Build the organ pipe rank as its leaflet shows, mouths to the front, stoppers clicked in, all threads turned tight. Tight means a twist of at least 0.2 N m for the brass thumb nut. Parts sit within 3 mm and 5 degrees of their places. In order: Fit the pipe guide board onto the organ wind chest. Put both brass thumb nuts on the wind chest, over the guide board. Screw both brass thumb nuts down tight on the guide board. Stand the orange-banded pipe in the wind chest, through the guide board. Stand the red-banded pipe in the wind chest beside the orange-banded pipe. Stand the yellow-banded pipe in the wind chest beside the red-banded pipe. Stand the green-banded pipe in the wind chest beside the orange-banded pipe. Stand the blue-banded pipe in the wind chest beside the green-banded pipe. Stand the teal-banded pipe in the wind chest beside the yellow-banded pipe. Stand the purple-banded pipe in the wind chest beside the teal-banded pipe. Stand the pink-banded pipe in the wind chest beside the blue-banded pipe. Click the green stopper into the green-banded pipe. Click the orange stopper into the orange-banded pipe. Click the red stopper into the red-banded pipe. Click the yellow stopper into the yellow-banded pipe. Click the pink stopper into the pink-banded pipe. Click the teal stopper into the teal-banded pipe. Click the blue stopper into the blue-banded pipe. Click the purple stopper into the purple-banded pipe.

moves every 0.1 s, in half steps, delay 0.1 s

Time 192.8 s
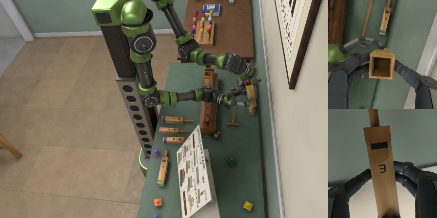C550 R576808512599508513487504599032t500475644i512524646m488524646e438777506 L575786514518597518598483497032t500524644i512475646m488475646e498759571

Rt500521492i500479493m500480493
Rt500507498i500493498m500493498
Rt500499500i500501500m500501500
Rt500498500i500502500m500502500
Rt500498500i500503500m500503500
Rt500497500i500504500m500504500
Rt500492500i500509500m500508500
Rt500493501i500507500
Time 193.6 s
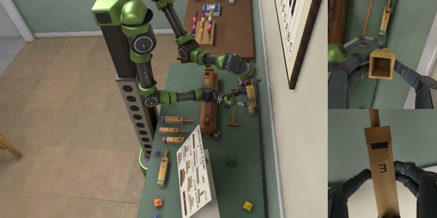C550 R576808512599508513486504599041t500471644i512528646m488528646e438777505 L575786514518597518598483497032t500524644i512475646m488475646e498759571

hold
hold
hold
R492498501
R486496500
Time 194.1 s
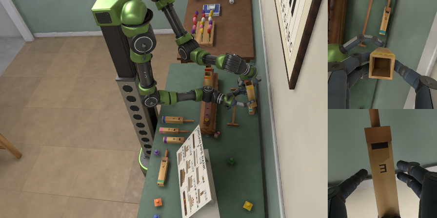C550 R576808512599508513486504599053t500464645i512534646m488534646e438777505 L575786514518597518598482497032t500524644i512475646m488475646e498759571

R471496499
R457494497
R442494494
R431492487500502502500 L497496505
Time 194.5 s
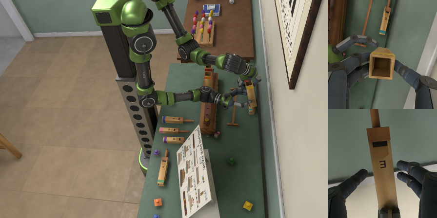C550 R570807512599508513486504599053t500464645i512534646m488534646e432776504 L575786514518597518598483497032t500524644i512475646m488475646e498759571

R423488466503512516500 L489486520500502502500
R417484443508524533500 L480476538503502504500
R412480426510534549500 L468464562503504506500t500472488m500526490
R409478420514536557500 L457456580503504506500
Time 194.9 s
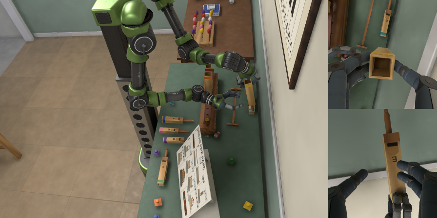C550 R559806505598519505495500600053t500464645i512534646m488534646e423774502 L573784517517597519599484496032t500524644i512475646m488475646e497760572

R409478420515536562500 L446454602503506508500
R410476422517536564500 L441456616504506510500
R408476422517536564500 L434464625506506511500
R406474423517536564500 L433472629506504511500
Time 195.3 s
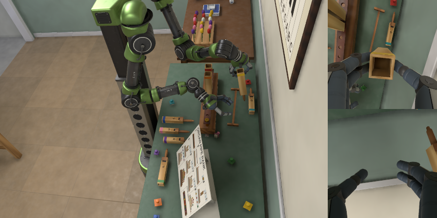C550 R543803490585552489517493598053t500464645i512534646m488534646e413771502 L564776533513597519599488492032t500524644i512475646m488475646e493766581

R401474421517534564500 L431484631506506511500
R399470420519532566500 L431496631506506511500
R396470414523528563500 L431512629504506511500
R391472409525526561500 L432526627504504511500
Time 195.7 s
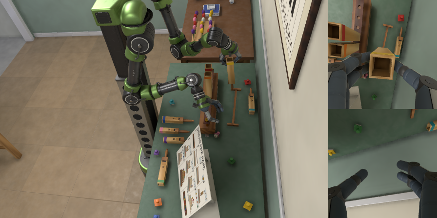C550 R524798475554583483539493592053t500464645i512534646m488534646e418773511 L552774558508597522599495488031t500524644i512475646m488475646e483774597

R389478407526524554500 L438540614502502510500
R387484408524522547500 L446548599502502510500
R384496412524524536500 L457550578503502508500
R378508417525526528500 L468544560505506507500
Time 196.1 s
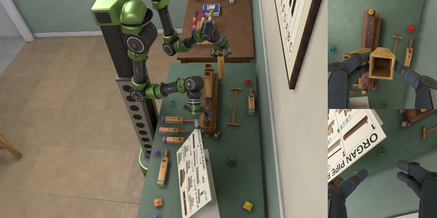C550 R507796462530595491551493586053t500464645i512534646m488534646e427775516 L543781574503597522599500487031t500524644i512475646m488475646e473777609

R374526426524532522500 L480530536
R373542432523538516500
R379566446521546515500 L495504505502500500500t500473489i500526490
R387588458518554513500 L498500502502500500500
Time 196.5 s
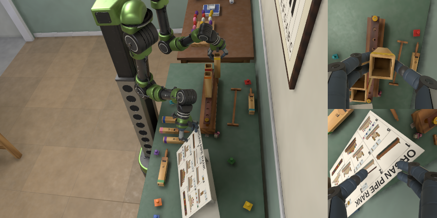C550 R487801450518598501566487574053t500464645i512534646m488534646e433775520 L540786580501597524599503485031t500524644i512475646m488475646e466777615

R400608470513562516500
R410620481509564517500
R416628486503564520500
R417630490501564518500
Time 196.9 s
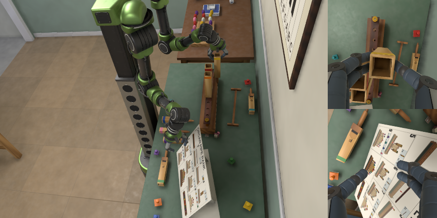C550 R470819445511599505588488546053t500464645i512534646m488534646e436775524 L540786580501597525599503485032t500524644i512475646m488475646e466777615

R415628492499562516500
R413624492498560513500
R418616494498556511500
R424606495495552509500
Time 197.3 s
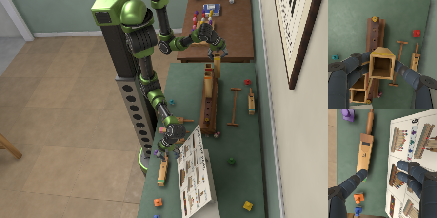C550 R456840443504600503599496512053t500464645i512534646m488534646e439775524 L540786580501597525599503485032t500524644i512475646m488475646e466777615

R435588497495544507500
R447570499495536507500
R467542499497522505500
R484520501
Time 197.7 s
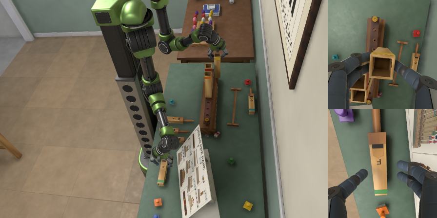C550 R445855443501600500599499486053t500464645i512534646m488534646e443776521 L540786580501597525599503485032t500524644i512475646m488475646e466777615

hold
hold
hold
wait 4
L470502505498502500500
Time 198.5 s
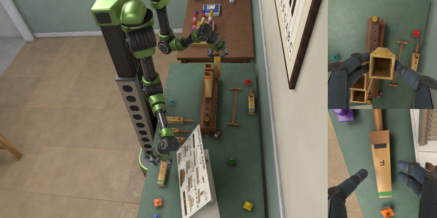C550 R444857442500600500599500484053t500464645i512534646m488534646e443776520 L540786580501597525599503485032t500524644i512475646m488475646e466777615

L447506509
R498500500 L431510512
L437510513498500500500
L453512510
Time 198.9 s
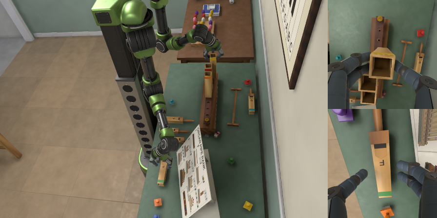C550 R444857442500600500599500484053t500464645i512534646m488534646e443776520 L532787581502597524599503484032t500524644i512475646m488475646e461777620

R500498500 L470512505
L486516502
L494518501
L498520500
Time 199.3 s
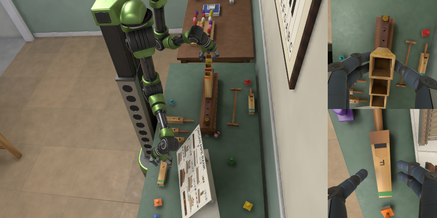C550 R444857442500600500599500484053t500464645i512534646m488534646e443776520 L527789582501597524599503484032t500524644i512475646m488475646e456776625

L498518500
hold
hold
Lt500474490
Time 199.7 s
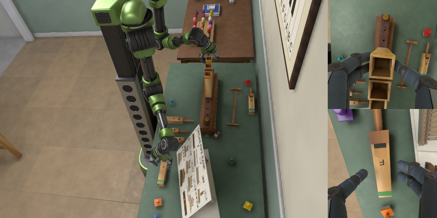C550 R445857442500600500599500484053t500464645i512534646m488534646e443776520 L527792582501597524599503484032t500524644i512475646m488475646e455776626

hold
hold
L498502502
L498504502
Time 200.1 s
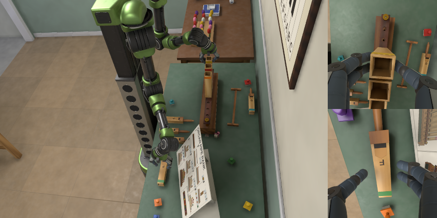C550 R445857442500600500599500484053t500464645i512534646m488534646e443776520 L527792582501597524599503484032t500524644i512476646m488476646e455776626

L498506502
L498508500
L500510500t500474490i500524490m500524490
L500514500
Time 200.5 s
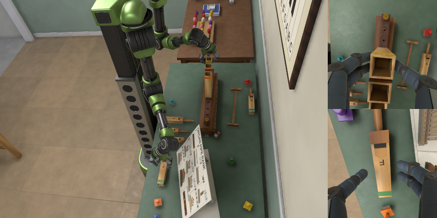C550 R445857442500600500599500484053t500464645i512534646m488534646e443776520 L527793582501597524599503484032t500524644i512476646m488476646e454776627

L500520502
L498526502
L496530503
L496532501
